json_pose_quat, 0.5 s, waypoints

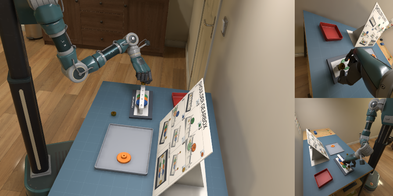R 497 -149 78, 0 0 -100, 35 -94 0, 20, tips 16 22 106, 17 71 108, 7 44 74, -10 40 66, -21 40 59. Base. Camera 85 -1275 801, 30 77 -57, 94 -32 7
{"arm": {"position": [0.497, -0.149, 0.078], "rotation": [0.001, 0.984, 0.180, -0.001], "gripper": 0.020, "thumb": [0.016, 0.022, 0.106], "index": [0.017, 0.071, 0.108], "middle": [0.007, 0.044, 0.074], "ring": [-0.010, 0.040, 0.066], "little": [-0.021, 0.040, 0.059]}, "base": [0.000, 0.000, 0.000]}

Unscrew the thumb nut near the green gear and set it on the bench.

{"arm": {"position": [0.496, -0.150, 0.063], "gripper": 0.016, "thumb": [0.016, 0.024, 0.106], "index": [0.017, 0.068, 0.107]}}
